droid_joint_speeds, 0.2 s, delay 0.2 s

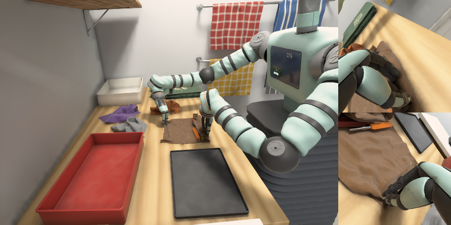R joints 58 29 -25 56 114 -107 -48, 574 -161 794, 1 0 -100, -19 98 0, 0, tips 11 36 104, 19 42 106, 3 36 104. L joints 51 29 -51 108 87 -82 4, 391 -30 811, 0 1 -100, 1 100 1, 34, tips 13 -16 104, 18 -63 105, 4 -62 105. Torso joints 211. Base. Camera 585 715 1258, -4 -90 -43, -100 6 -5

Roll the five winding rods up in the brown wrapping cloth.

[0.00, 0.00, 0.00, 0.00, 0.00, 0.00, 0.00, 1.00, 0.000, 0.000, 0.000, 0.000, 0.000, 0.000, 0.000, 0.000, 0.000, 0.07, -0.02, 0.03, -0.17, 0.09, 0.02, -0.13, 0.59, 0.000, 0.000, 0.000, 0.000, 0.000, 0.000, 0.000, 0.000, 0.000, 0.000, 0.000, 0.000, 0.00]
